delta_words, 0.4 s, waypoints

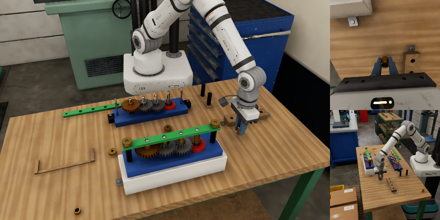R 276 684 724, 0 100 0, -28 0 96, 18. Base. Camera 724, -1 63 78, 100 1 0

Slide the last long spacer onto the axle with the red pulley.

R left 126 up 56 away 78 close 18 B500500500
